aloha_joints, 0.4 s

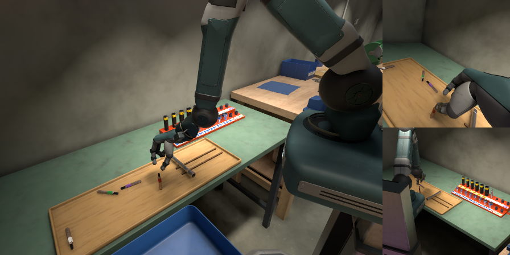R joints -14 38 134 -36 32, 512 147 116, 11 36 -93, 98 -19 4, 12, tips 15 28 124, 16 66 125, 6 43 74. Torso joints 758. Base. Camera 147 557 554, 44 -75 -49, -87 -49 -3
[-0.249, 0.668, 2.334, -0.632, 0.557, 0.13, 0.015, 0.028, 0.124, 0.016, 0.066, 0.125, 0.006, 0.043, 0.074, 0.758, 0.000, 0.000, 0.000]

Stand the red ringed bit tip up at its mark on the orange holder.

[-0.253, 0.660, 2.298, -0.522, 0.464, 0.13, 0.015, 0.027, 0.124, 0.016, 0.067, 0.125, 0.006, 0.043, 0.074, 0.758, 0.000, 0.000, 0.001]
